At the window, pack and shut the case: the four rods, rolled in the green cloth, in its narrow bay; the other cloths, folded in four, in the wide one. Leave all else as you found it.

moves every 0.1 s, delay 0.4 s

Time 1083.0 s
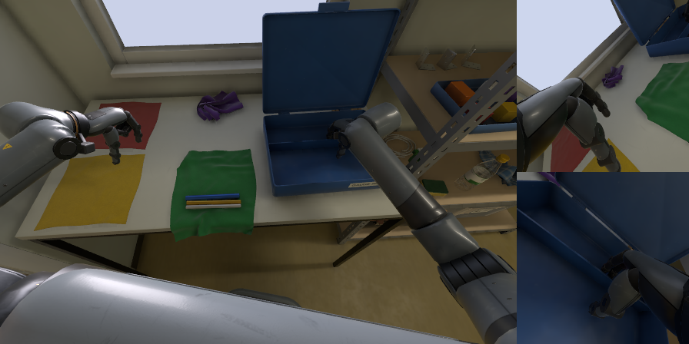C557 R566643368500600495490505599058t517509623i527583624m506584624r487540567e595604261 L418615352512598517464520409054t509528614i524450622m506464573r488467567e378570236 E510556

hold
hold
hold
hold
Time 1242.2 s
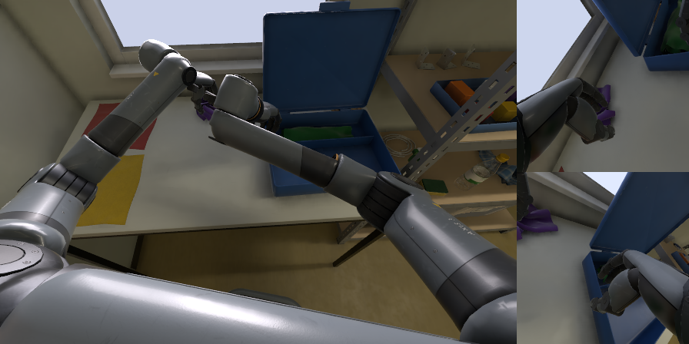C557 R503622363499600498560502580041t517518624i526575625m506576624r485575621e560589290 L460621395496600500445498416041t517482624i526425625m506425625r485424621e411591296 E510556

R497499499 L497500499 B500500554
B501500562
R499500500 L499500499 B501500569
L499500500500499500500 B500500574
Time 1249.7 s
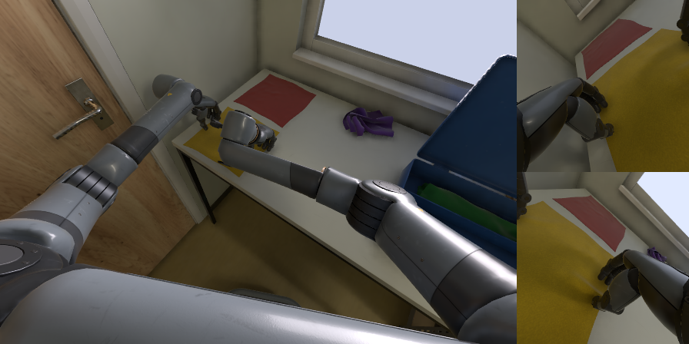C557 R501647368499600499559501581032t517522624i526571625m506571624r485570621e555592289 L458646401498600499443498418032t517477624i526428624m506429624r485429621e419595298 E510556

Rt500505500i500495500m500496500r500495500 Lt500496500i500503501m500504501r500505500
Rt500505500i500495500m500495500r500495500 Lt500496500m500504501r500505500
Rt500505500i500495500m500495500r500494500 Lt500496500i500503500m500505500r500505500
Rt500506500i500495500r500494500 Lt500495500i500505500m500506500r500505500
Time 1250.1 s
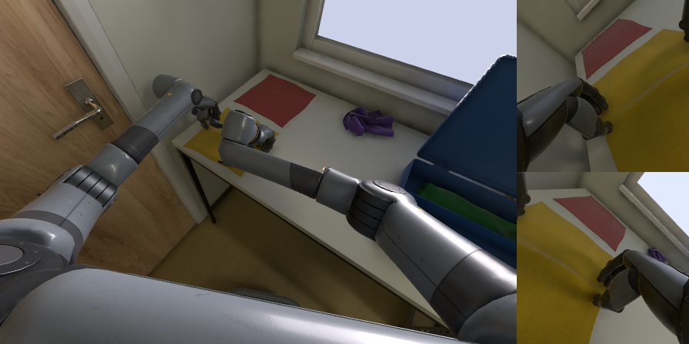C557 R501647368499600499559502581024t517525624i525566625m506566624r486565621e555592289 L458646401498600499443498418024t517473624i525432624m506433624r486435621e419595298 E510556

Rt500506500i500495500m500495500r501494500 Lt500495500i500505500m500506500r500506500
Rt500506500i500495500m500496500r501494500 L499505500t500495500i500504500m500505500r500506500
Rt500506500i499494500m500496501r501494500 Lt500495500i500505500m500506500r501506500
Rt500507499i499494499m500495500 Lt500494500i500505500m500506500r501506500
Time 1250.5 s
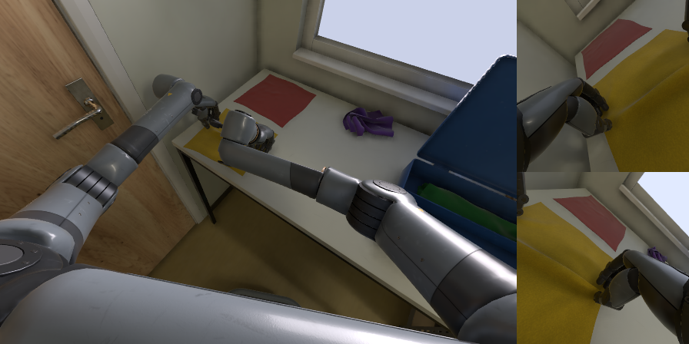C557 R501647368499600499559502581012t516531624i525559625m506560624r486558621e555592289 L458646401498600499443498418014t517468624i525436625m506439625r486442621e419595298 E510556

Rt501503499i499493499m500494500 Lt500493499i500505500m500506499
Ri500496499m500493499 Lt500497499i499506500m500506499
Rt501515496i499493498m500497498 Li499506500
R500504500t503526491i499489495m500496496 Li499506500
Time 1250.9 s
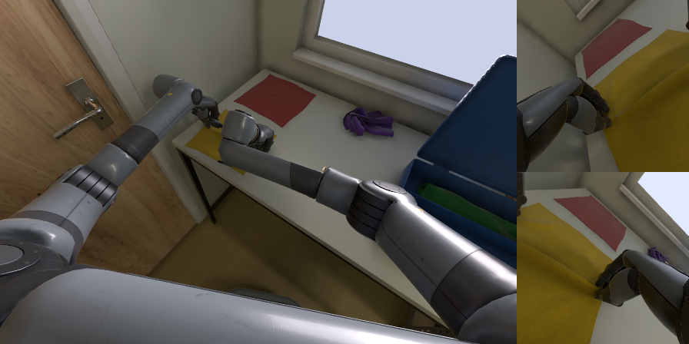C556 R501647368498600499559502581003t516535625i524554625m506555625r487551621e555592289 L458646401498600498442498418006t517465624i525441625m506445625r487449621e419595298 E510556

Rt504534487i499484493m500494496 Lt500497499i500503499m500501500
R501505501 Lt501487496i499507497m500503498
Lt502477492i499510495m500506497
Rt505529487m500492496 Lt503472488i499512494m500508496
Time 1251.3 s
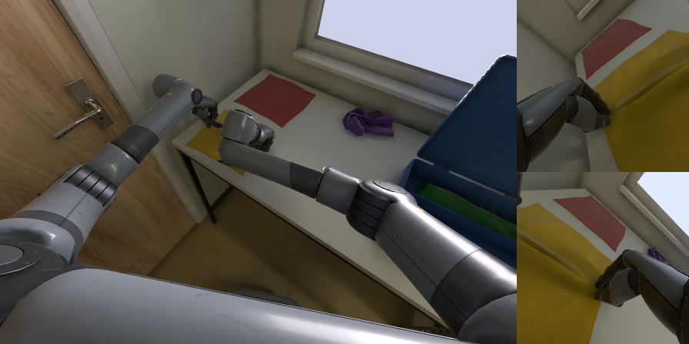C557 R501647369499600499559502581002t516533625i524551625m506551625r487548621e555592289 L458646401498600498442498418000t517462624i524446625m506450625r487453621e419595298 E510556

L499505501i499512494
Lt505473488
R501504501 Li499512494
hold
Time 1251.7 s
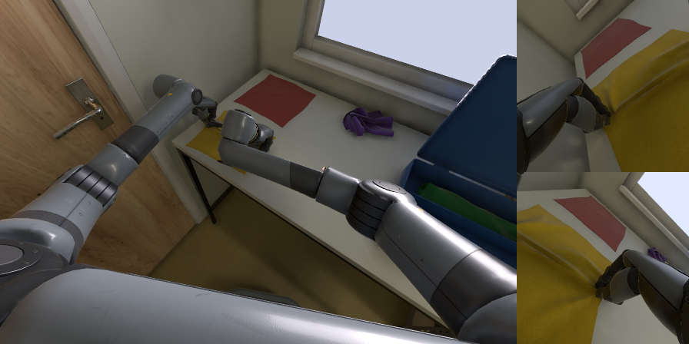C556 R501647369498600499559502581000t515538624i524551625m506553625r487548621e555592289 L458646401498600498443497418000t516460623i524452624m506453624r487453621e419595298 E510556

R501505501
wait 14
L500502501t505477490i499508496m500504497r500497500
L500503501t503495497i501494500m500493499r499489501
L499501501t502517501i502480502m500479501r498480501
L499499500t502522501i502477501m500474501r498478500
L500497501t500524501i502478500m500480501r499486499
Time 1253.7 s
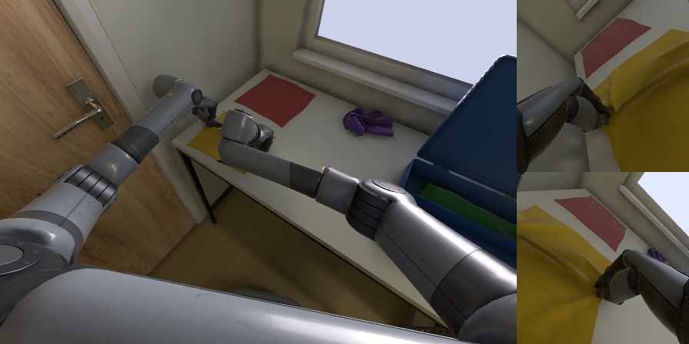C556 R500647369498600499559502581000t515539624i524551625m506553625r487548621e555592289 L458646401498600498443497418000t515459623i523453624m506453624r487453621e419595299 E510556

L501495501t500513500i502480498m500489500r499491499
R502504500 L500493501i501490499r499494499
Rm500491496 L500493500i500498500
L500494500i500503501
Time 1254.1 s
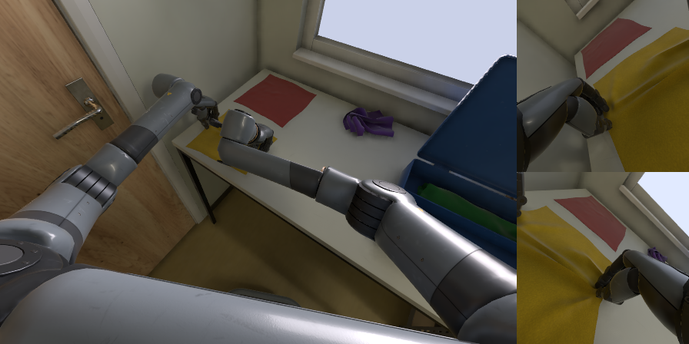C557 R500647368498600499559502581000t515539624i524551625m506553625r487548621e555592289 L458646401498600498442497418024t517473624i525434625m506431625r486432622e419595298 E510556

L499495499i500504501r500499500
L499497498501500499500
L500500498502500498500i500501500
L500501498502500498500
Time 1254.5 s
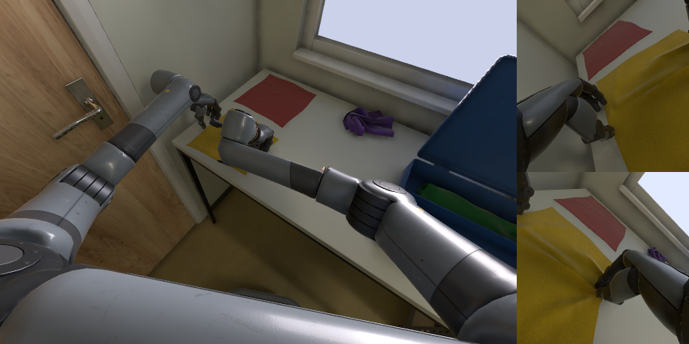C557 R501647368498600499559502581000t515539624i524551625m506553625r487548621e555592288 L458643401498600498442497418042t517482624i526422624m506425625r485425621e418594298 E510556

L499502498
L499501499501500499500
L500501500
hold
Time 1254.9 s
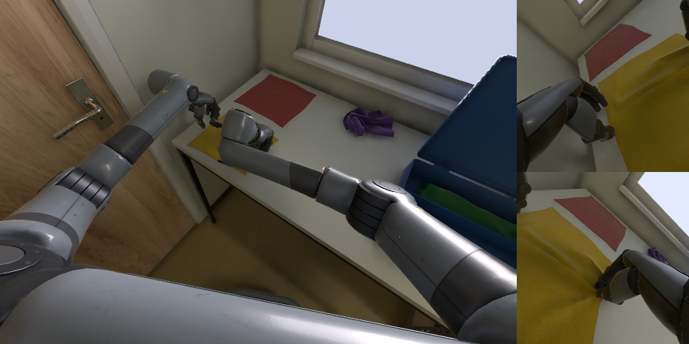C557 R501647368499600499559502581000t515539624i524551625m506553625r487548621e555592289 L457641400499600500442500418041t517482624i526425625m506425625r485424621e416595297 E510556

hold
hold
hold
hold
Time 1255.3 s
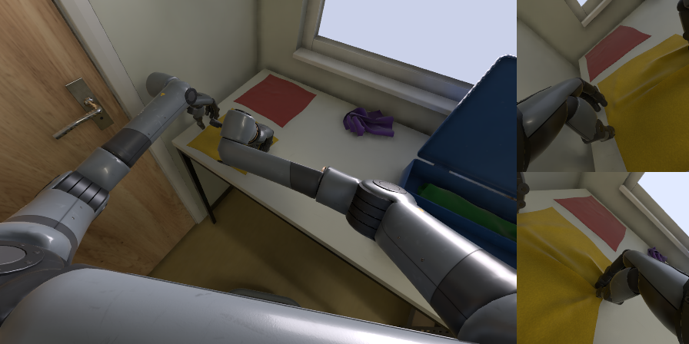C557 R501647368499600499559502581000t515539624i524551625m506553625r487548621e555592289 L457642399501600501442501418041t517482624i526425625m506425625r485424621e415595295 E510556

hold
L501501501
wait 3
L501501501500501500500
L503502501
L506503501500502499500
L507505501500502499500
L505507501500502500500
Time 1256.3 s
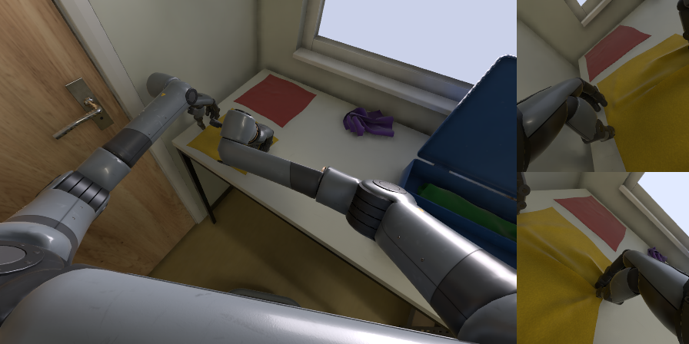C557 R501647368499600499559502581000t515539624i524551625m506553625r487548621e555592289 L457642399501600501442501418041t517482624i526425625m506425625r485424621e415595295 E510556

L503508500
L502506500
L501505500
L500503501
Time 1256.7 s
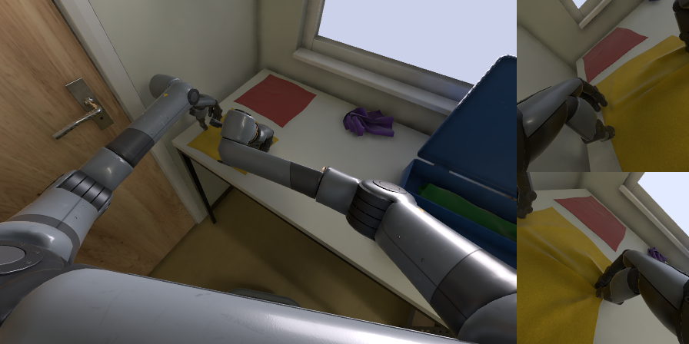C557 R501647368499600499559502581000t515539624i524551625m506553625r487548621e555592289 L460644399501600501440502420041t517482624i526425625m506425625r485424621e416596296 E510556

hold
hold
hold
L500502501
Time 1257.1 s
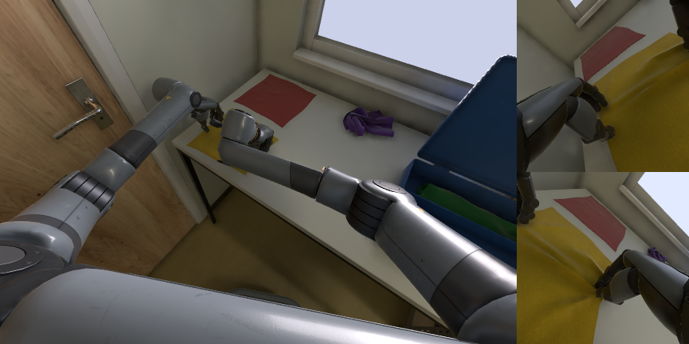C557 R501647368499600499559502581000t515539624i524551625m506553625r487548621e555592289 L460646399501600501440502420041t517482624i526425625m506425625r485424621e417596296 E510556

L500503501
L500504500
L500505500
Lm500499500
hold
Lt500499500
hold
Lm500499500
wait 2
L500505501
L500505501499500501500
hold
L500505501499501500500
L500506500
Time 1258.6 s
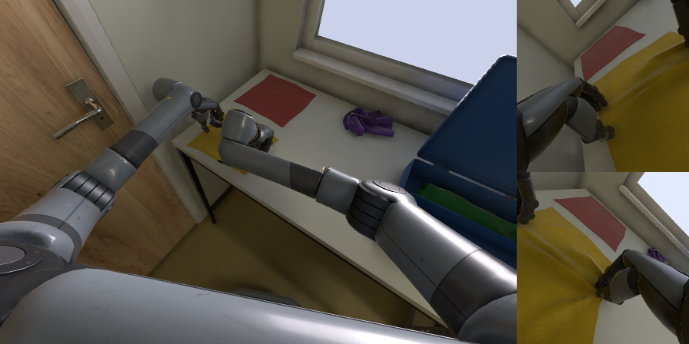C557 R501647368499600499559502581000t515539624i524551625m506553625r487548621e555592289 L460646400501600501440502420041t517482624i526425625m506424625r485424621e418596296 E510556

L500506500499500500500
hold
L500505500
hold
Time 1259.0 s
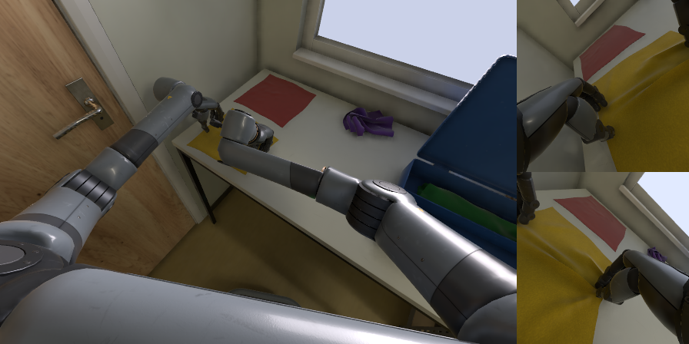C557 R501647368499600499559502581000t515539624i524551625m506553625r487548621e555592289 L460646400500600501439501421041t517482624i526425625m506424624r485424621e418596297 E510556

hold
Lt500494500i500504500m500504500r500504500
Lt500495500
L499506500t500495500i500505500m500505500r500504500
Lt500495500i500505500m500504500r500504500
Lm500504500r500504500
Lt500495500i500505500m500504500r500504500
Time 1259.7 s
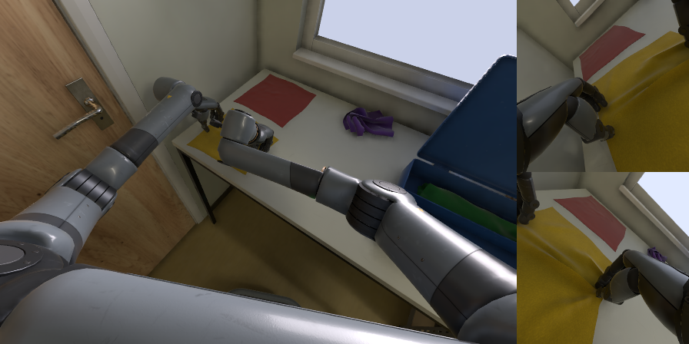C557 R501647368499600499559502581000t515539624i524551625m506553625r487548621e555592289 L460646400501600500439501421040t517481624i526425625m506425624r485425621e418596297 E510556

L500506500t500495500i500505500m500504500r500504500
Lt500495500m500504500r500504500
Lt501495499i500505500m500504500r500504500
Lt501494499i500505500m500504500r500504500
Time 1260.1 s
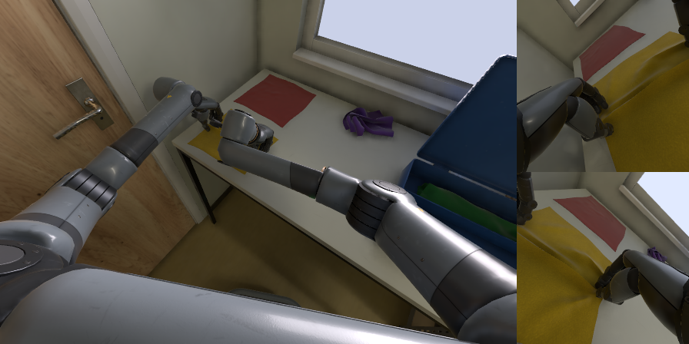C556 R501647368499600499559502581000t515539624i524551625m506553625r487548621e555592289 L460646400500600500439500421029t516477624i526431625m506431624r485430621e418596297 E510556

L500505500t501494500i500505500m500504500r500504500
Li500505500m500504500r500504500
L499506499t500497500i500505500m500504500r500504500
Lt500495500i500505500m500504500r500504500
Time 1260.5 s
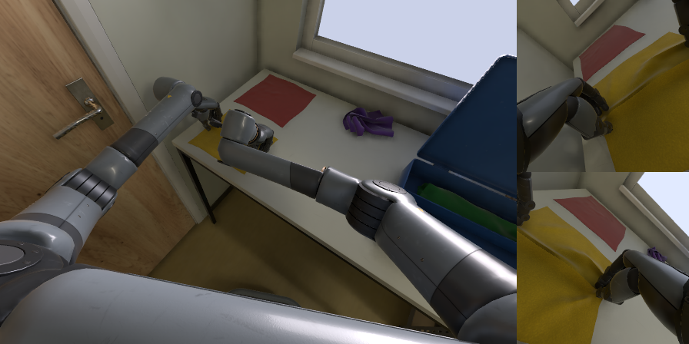C556 R501647368499600499559502581000t515539624i524551625m506553625r487548621e555592289 L460646400500600500439500421019t516472624i525437625m506436624r486436621e418596297 E510556

Lt500495500i499506500m500504501r500504500
Lt500495500i499505500m500504500r500504500
Lt500494500i499506500m500505500r500504500
Lt500494500i499506499m500505500r500504500
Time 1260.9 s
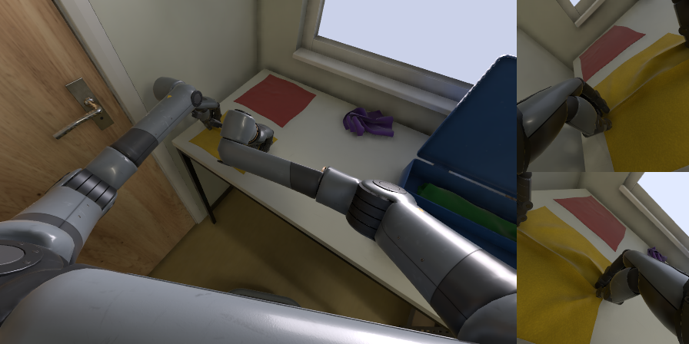C557 R501647368499600499559502581000t515539624i524551625m506553625r487548621e555592289 L460646400501600500439501421010t517468624i524442625m506441624r486441621e418596297 E510556

Lt500493499i499506498m500505500r500505500
L499506499t500497499i500504499m500506500r500505500
Lt501491497i500506498m500503498r500505500
Lt502481494i499511496m500505497
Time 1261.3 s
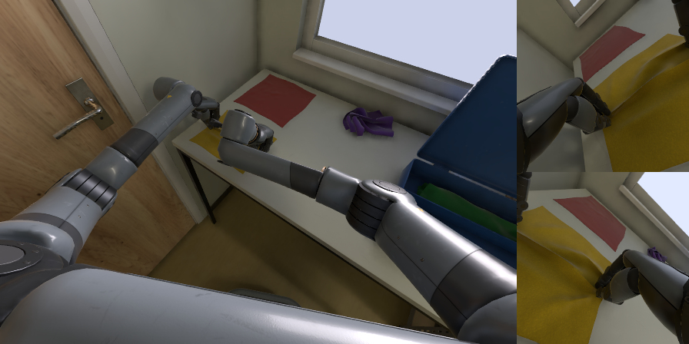C557 R501647368498600499559502581000t515539624i524551625m506553625r487548621e555592289 L460646400501600500439501421000t517463624i524447626m506446625r487445621e418596297 E510556

Lt503471488i499516493m500506495
L499506500t504469487i499518493m500508496
hold
hold
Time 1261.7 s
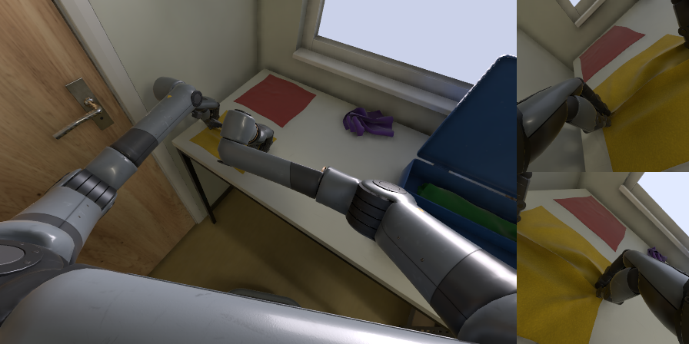C557 R501647368498600499559502581000t515539624i524551625m506553625r487548621e555592289 L460646400501600500439501421000t517464625i524448625m506448625r487451621e418596297 E510556

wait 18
R501501501 L499503500
R501497501 L499499500
R501491501 L499492500
R501485500500500499500 L499486500
R501480500 L499480500
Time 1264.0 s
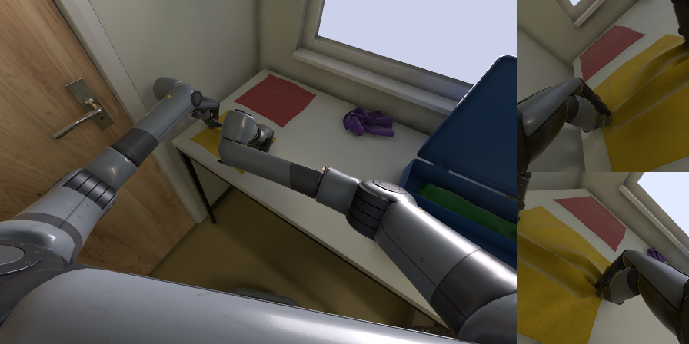C557 R501647368498600499559502581000t515539624i524551625m506553625r487548621e555592289 L460646400501600500439501421000t516462624i524448625m506447625r487452621e418596297 E510556

R501478500501500499500 L500477500
R501478500 L500477500
R501478499501500499500 L500477500
R502477499501500499500 L501477500
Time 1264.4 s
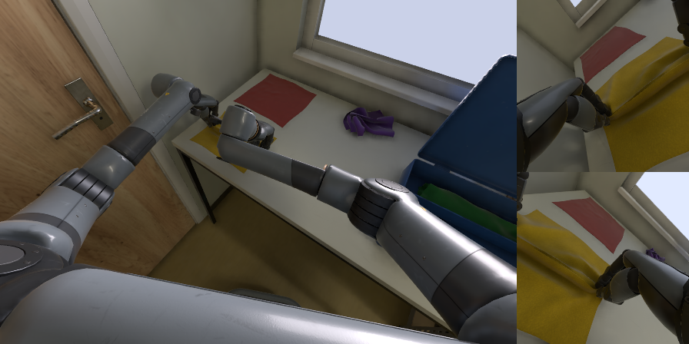C557 R501644368499600498559502581000t515540624i524551625m506553625r487548621e556591288 L460644399500600500439500421000t516461624i524448625m506447625r487452621e417595296 E510556

R503477499501500499500 L501477500501499500500
R502478498501500498500e504492505 L502477500502499499500
R503478498502500498500e505492505 L502478499502500498500
R506479497502501498500e510490505 L504479498502501498500
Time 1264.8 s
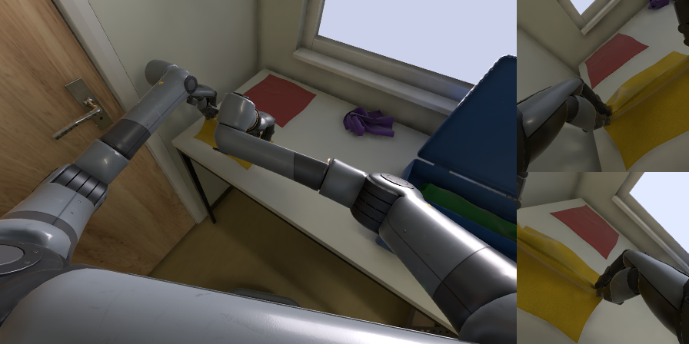C557 R501634368500600500559500581000t515540624i524551625m506553625r487548621e557590290 L460633399500600500439500421000t516461624i524448625m506447625r487452621e415593297 E510556

R509481496502501498500e515487506 L508481497503500498500
R514485495503500498500e518492503 L513485495503500498500
R518490493503500498500e520499498 L518490494503500498500
R520494492502500498500 L521494494503500498500
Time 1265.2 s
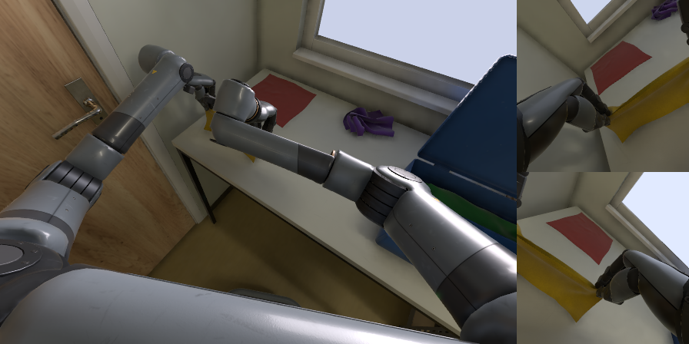C557 R502624368502600502559497581000t515540624i524551625m506553625r487548621e559587292 L461623399502600502440503420000t516461624i524448625m506447625r487452621e413591297 E510556

R521495493502500498500 L521495493502500498500
R521495494502500498500 L521496493502500498500
R522496493501500498500 L521497493502500499500
R522497493501500498500 L521497493502500499500
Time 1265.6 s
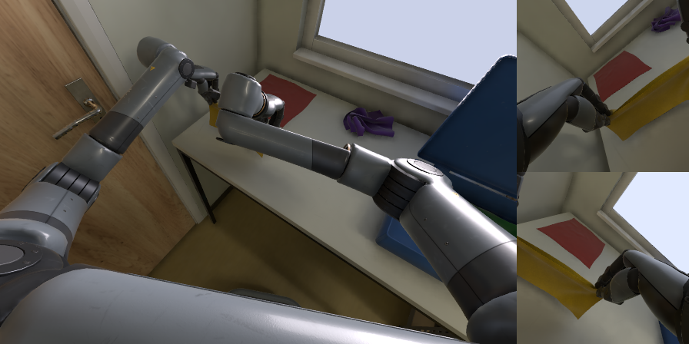C557 R508617366505600507559492580000t515540624i524551625m506553625r487548621e567584293 L466617397505600506440508421000t516461624i524448625m506447625r487452621e413591297 E510556

R522498493502500498500 L521497493502500498500
R522498493 L521498494502500498500
R521498493501500499500 L521499494502500499500
R521499493502500498500e520499492 L522499493502500499500
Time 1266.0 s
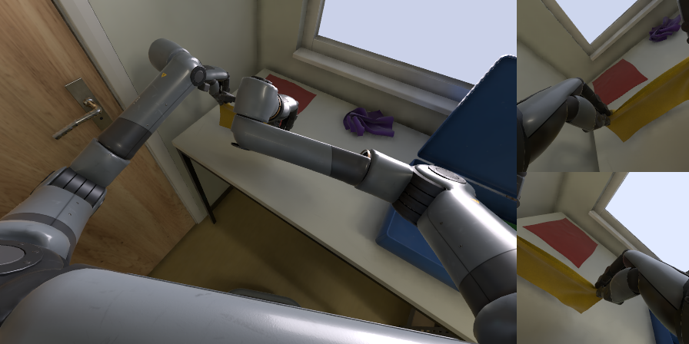C557 R517615363508599510559488580000t515540624i524551625m506553625r487548621e575585290 L475615394507599509440512421000t516461624i524448625m506447625r487452621e415594296 E510556

R522500494502500498500e521498491 L522499493502500499500
R522500494501500498500e520499490 L522499493502500498500
R522500493501500499500e519500488 L522500494
R522500493502500499500e519499488 L521501494502500499500
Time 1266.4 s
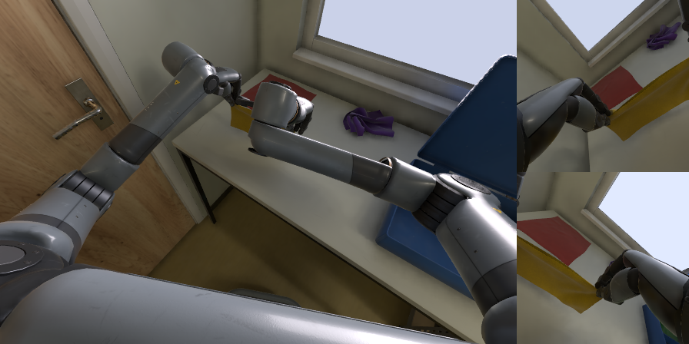C557 R525614360509599512558485580000t515540624i524551625m506553625r487548621e583587286 L483614392509599512441515421000t516461624i524448625m506447625r487452621e418596296 E510556

R522500493502500499500 L521500494502500499500
R521500493501500498500 L521501493502500499500
R521500494501500498500 L522500493502500499500
R522500494502501499500 L521500494502500499500
